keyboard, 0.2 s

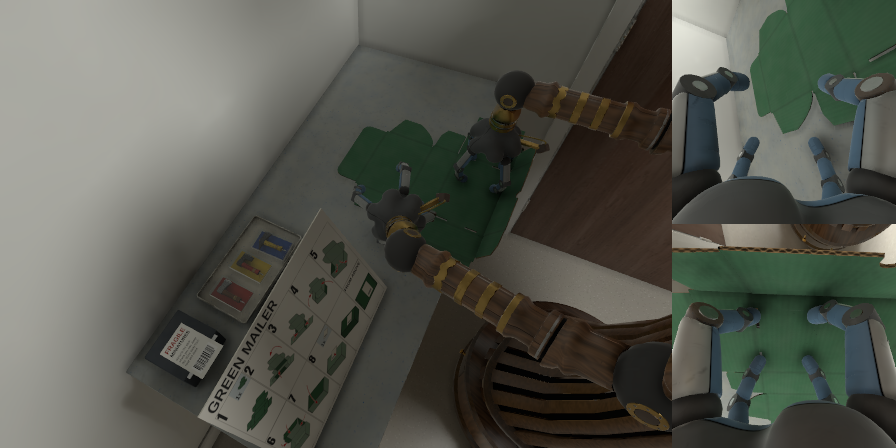R 337 952 708, -1 100 0, -95 0 -31, 94, tips 0 -57 179, 57 -1 178, 0 56 179, -56 -1 178. L 77 888 589, -2 58 81, 95 26 -16, 130, tips 0 74 179, 75 0 179, 0 -75 179, -75 -1 179. Base. Camera 972, -6 86 50, 100 7 0

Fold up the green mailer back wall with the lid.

R> thumb 0 0 1 middle -1 0 0 ring -1 1 0
